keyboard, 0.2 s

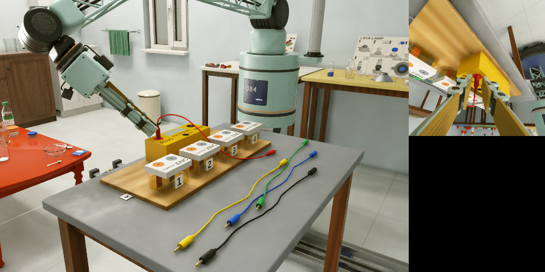R -154 274 888, 68 72 14, -21 1 98, 24. Camera 388, 0 32 95, 100 0 0

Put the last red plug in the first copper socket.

> d12 r29 s1 k1 q6 j4
